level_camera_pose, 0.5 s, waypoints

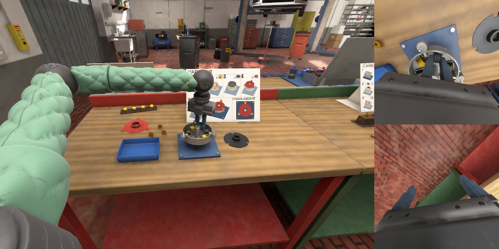R 786 280 141, 0 100 0, -86 0 51, 110. L 59 414 643, 0 100 0, 91 0 -43, 17. Head 31 32. Camera 503, 0 54 84, 100 1 0
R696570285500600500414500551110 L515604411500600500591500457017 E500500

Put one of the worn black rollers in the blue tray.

L511587410500600500590500457000
